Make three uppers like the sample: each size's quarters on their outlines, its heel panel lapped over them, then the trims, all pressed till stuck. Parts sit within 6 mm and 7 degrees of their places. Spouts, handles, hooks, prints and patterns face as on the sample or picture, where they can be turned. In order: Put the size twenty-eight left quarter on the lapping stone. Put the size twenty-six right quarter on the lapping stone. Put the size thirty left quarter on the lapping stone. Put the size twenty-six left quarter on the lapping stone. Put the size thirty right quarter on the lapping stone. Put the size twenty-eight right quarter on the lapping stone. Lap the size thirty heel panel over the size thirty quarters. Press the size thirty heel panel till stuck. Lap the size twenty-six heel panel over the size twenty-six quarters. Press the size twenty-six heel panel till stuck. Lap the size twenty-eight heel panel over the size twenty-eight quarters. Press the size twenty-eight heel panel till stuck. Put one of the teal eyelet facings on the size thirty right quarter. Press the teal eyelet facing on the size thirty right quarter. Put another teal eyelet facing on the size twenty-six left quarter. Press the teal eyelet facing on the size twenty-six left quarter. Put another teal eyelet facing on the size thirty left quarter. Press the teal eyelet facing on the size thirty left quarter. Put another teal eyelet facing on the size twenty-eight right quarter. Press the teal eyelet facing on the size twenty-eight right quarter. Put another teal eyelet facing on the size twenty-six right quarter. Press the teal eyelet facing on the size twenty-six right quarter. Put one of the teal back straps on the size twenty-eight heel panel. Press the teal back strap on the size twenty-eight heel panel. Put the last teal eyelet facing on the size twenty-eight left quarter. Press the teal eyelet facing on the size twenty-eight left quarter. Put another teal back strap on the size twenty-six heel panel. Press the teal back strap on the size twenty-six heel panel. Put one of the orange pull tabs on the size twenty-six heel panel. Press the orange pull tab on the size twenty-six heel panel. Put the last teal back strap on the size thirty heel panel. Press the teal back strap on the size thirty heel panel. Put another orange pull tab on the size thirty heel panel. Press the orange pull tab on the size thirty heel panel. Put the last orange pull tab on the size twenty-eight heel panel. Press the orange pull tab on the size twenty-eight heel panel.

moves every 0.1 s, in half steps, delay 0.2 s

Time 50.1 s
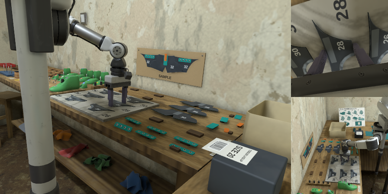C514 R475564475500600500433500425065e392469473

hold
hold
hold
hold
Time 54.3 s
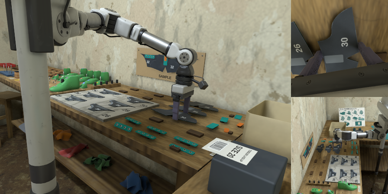C514 R542565452500600500445500417088e462477482

R477442521
R454446537
R436462555
R428482563
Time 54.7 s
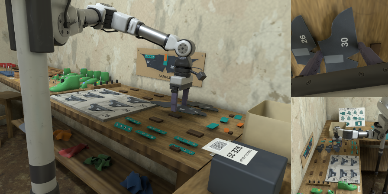C514 R537554456500600500445500417088e454470483

R425494566
R423500567
R421500567
R422500569500500500500
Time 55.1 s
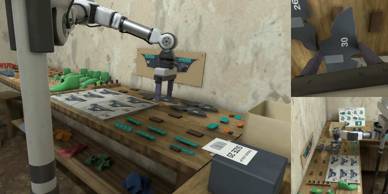C514 R521552470500600500445500417088e435468484

R424500569
R423500567
R423500567
R424502569
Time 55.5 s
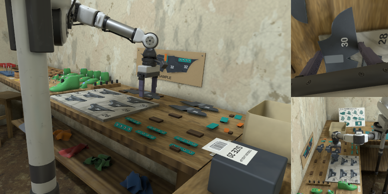C514 R504552485501600500445500417088e417467482

R424502569
R423504567
R428514563
R437524557
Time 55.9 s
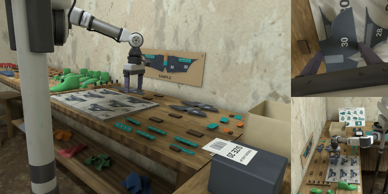C514 R487552500500600500445500417088e403468477

R460534536
R481536515
R497522503
R500508500
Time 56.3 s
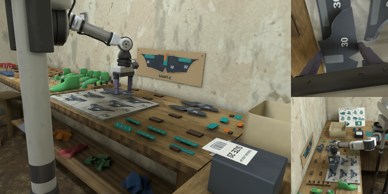C514 R478558508500600500445500417088e398471476

hold
hold
R501508498
R501516498
R502518499
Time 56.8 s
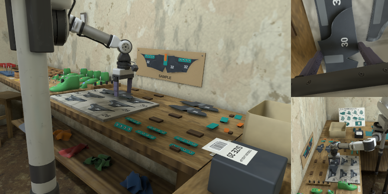C514 R478560508500600500445500417088e398473476

R500512500
R500506500
R500502500498500501510
R500500500498500501507
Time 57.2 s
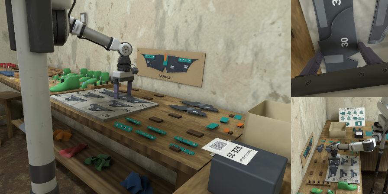C514 R478563508500600500445500417088e398474477

R500500500
hold
hold
hold
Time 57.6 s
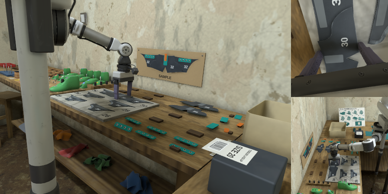C514 R478563508500600499445499417088e398474477

hold
R500494500
R499488502
R493488512
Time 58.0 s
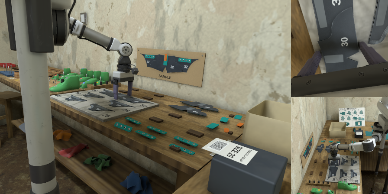C514 R478563508500600499445499417095e398474477

R487492520
R486494525
R487494522
R494496514
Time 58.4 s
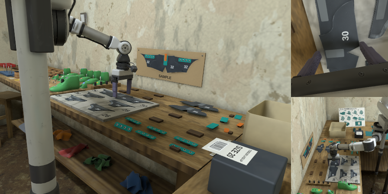C514 R476561511500600499445499417095e397473476

R497500505
hold
R500500500500500500460
R500500500500500500460
R500500500500500500460
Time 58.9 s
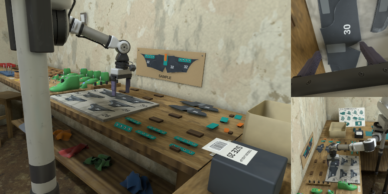C514 R475561513500600499445499417095e397474476

R500500500500500500460
R500500500500500500460
R500500500502500499462
hold
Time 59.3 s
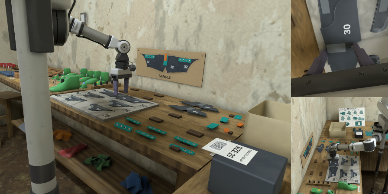C514 R475561513500600499445499417055e397474476

hold
hold
hold
R500502500
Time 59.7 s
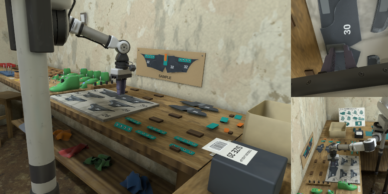C514 R475561513500600500445500417020e397473476

R500510500
R500518500
R502526499
R501528498
R499530498
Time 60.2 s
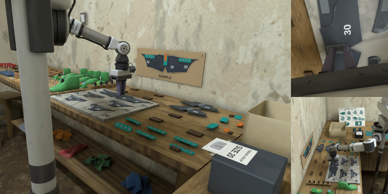C514 R475563513500600500445500417020e397475476

hold
hold
R499506498
R505480496
R529452486
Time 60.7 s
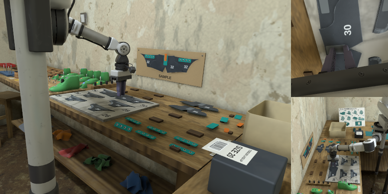C514 R475563513500600501445501417020e397475476

R555434473500500500540
R579454462500500500540
R594480456500500500540
R601496452500500500540
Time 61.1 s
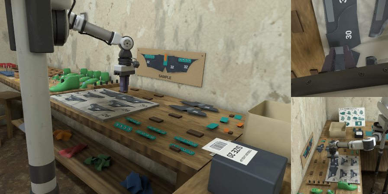C514 R481554510500600500445500417020e400470477

R600498450500500500540
R600500450500500500533
R601500452
R601500452
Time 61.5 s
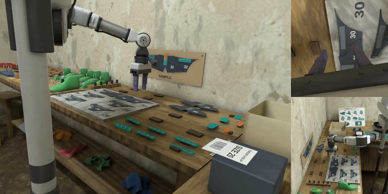C514 R502552500500600500445500417061e416469482

R598500450
R599500452
R601500452
R601500452
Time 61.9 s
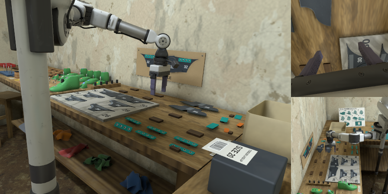C514 R526552488499600500445500416089e441471485

R599502452
R597506453
R590512457
R560524469
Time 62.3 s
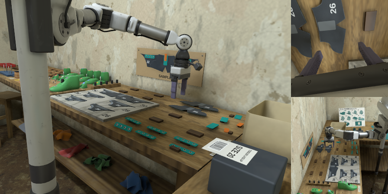C514 R548552477499600500445499416089e462474481

R529532486
R509524495
hold
R500500500
